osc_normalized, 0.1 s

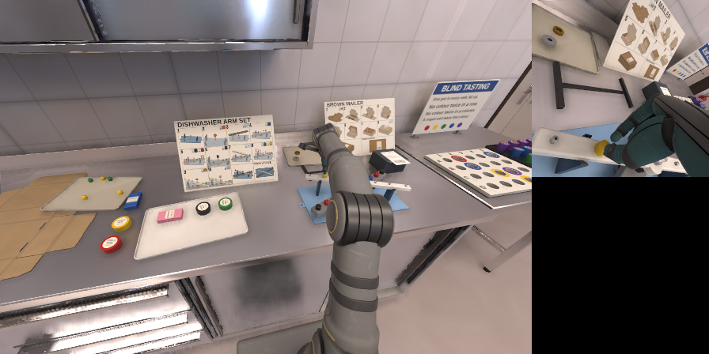R 582 -213 126, 0 -1 -100, 62 -79 0, 0, tips 13 30 104, 13 48 105, 5 37 62. Base. Camera 25 141 564, 78 -16 -61, -20 -98 0

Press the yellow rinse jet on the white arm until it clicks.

[0.000, 0.001, -0.010, 0.000, 0.000, 0.000, 1.00, 0.000, 0.000, 0.000, 0.001, -0.006, 0.000, 0.000, 0.000, 0.000, 0.000, 0.000, 0.000]
